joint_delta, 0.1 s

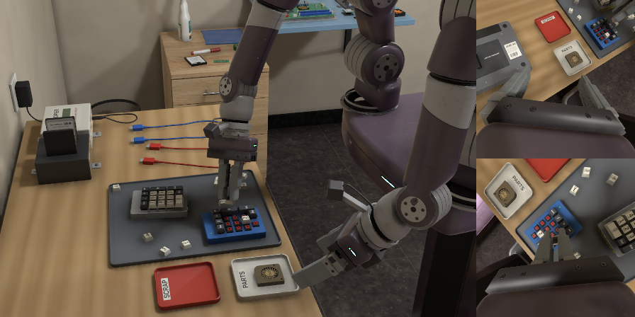R joints 0 9 50 99 71 25 62, 422 -97 80, 22 40 -89, 80 -60 -7, 15. L joints 35 8 33 128 89 42 14, 367 219 138, 49 -47 -73, -72 -70 -3, 94. Torso joints 661. Base. Camera 716 924 791, -25 -82 -51, -95 30 0

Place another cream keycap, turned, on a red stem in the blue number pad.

R536539515430444603372495 L500500501500500500500500 B500500500
